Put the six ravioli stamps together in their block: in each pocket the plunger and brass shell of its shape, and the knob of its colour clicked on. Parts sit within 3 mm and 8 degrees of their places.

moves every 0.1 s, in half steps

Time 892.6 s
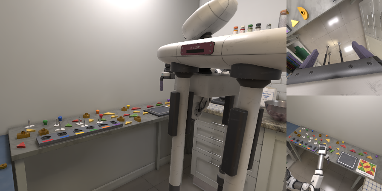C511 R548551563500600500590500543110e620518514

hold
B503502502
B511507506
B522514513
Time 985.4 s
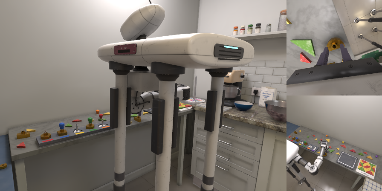C511 R494605582500600500543500410037e565548526

hold
R500500500
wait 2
R500510500
R500520500
R498524499
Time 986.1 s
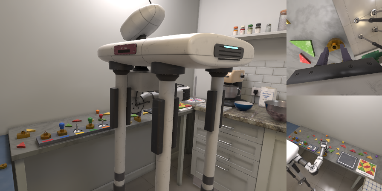C511 R494606582500600500543500410037e565549526

R498520499500500500463
R500514500
R500508500
hold
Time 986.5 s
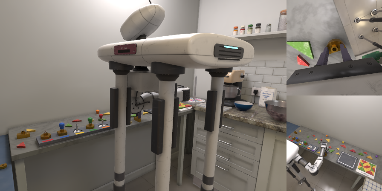C511 R494609582500600500543500410037e565551526

hold
hold
hold
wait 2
R500490500
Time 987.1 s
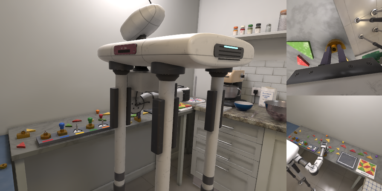C511 R494610582500600500543500410021e565551527

R497478497500498500500
R488462492500488500500
R476450484500476500500
R460448474500466500500
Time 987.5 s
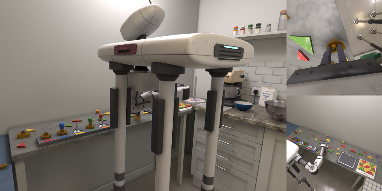C511 R492603581500600500549500413021e565547527

R451454464500462500500
R442464459500460500500
R438470458500458500500
R437476456500458500500
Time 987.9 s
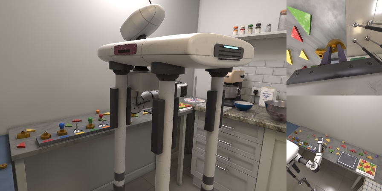C511 R481595573500600500571500430021e561543532

R435478455500458500500
R435480455500458500500
R435480455500458500500
R437480456499458502500
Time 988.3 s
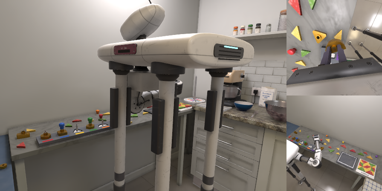C511 R468591564500600501588500453021e554541540

R437480456499458502500
R436480458500458500500
R435480455500458500500
R435480455500458500500
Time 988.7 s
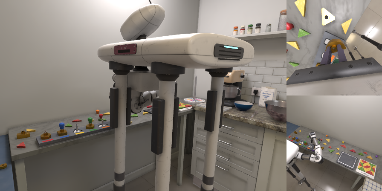C511 R455587555500600501598500481021e545539549

R437480456498458499500
R437482456498458499500
R437486456500460500500
R438496458500458500500
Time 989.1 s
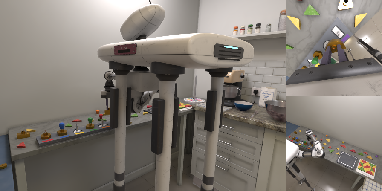C511 R442584546500600500599500510021e531536558

R443508462500458500500
R457522471499458502500
R473528480499460502500
R488526492500464500500
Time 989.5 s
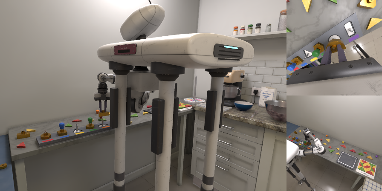C511 R434587541500600500594500535021e520539564

R494520498500470500500
R500512500500482500500
R500506500
hold
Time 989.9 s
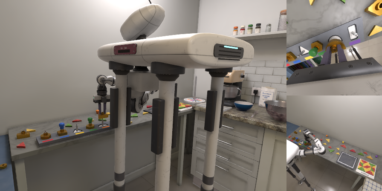C511 R433591540500600500586500551021e519541565

hold
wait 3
R500516500
R501532498
R499546497
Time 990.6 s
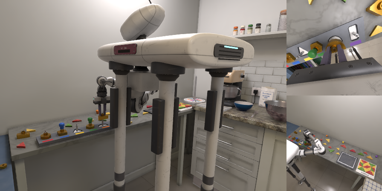C511 R432593540500600500586500551021e519543565

R500548500
R500544500
R500536500
R500528500
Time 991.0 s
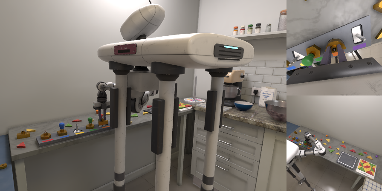C511 R432602540500600500586500551021e519547566

R500522500
R500514500
hold
hold
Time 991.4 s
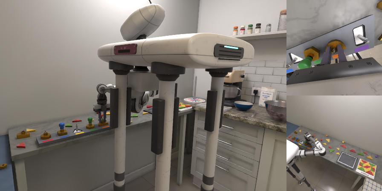C511 R432606540500600500586500551021e519549566

hold
R500500500500500500517
hold
hold
hold
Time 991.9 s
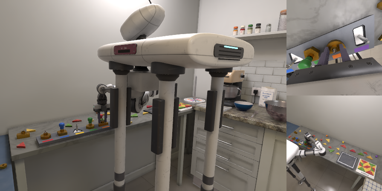C511 R432606540500600500586500551038e519549566

R500498500
R500482500
R500460500
R498438506500502500500
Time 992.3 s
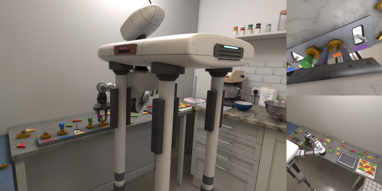C511 R432604540500600500586500551038e519547566

R496428518500504500510
R487444546500508500500
R480470573500510500500
R473500594500512500500
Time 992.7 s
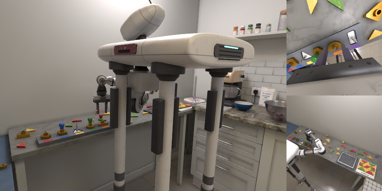C511 R430591548500600500588500547048e518542565

R470520602500512500500
R469530606500512500500
R471534606500512500500
R471534606502512501500
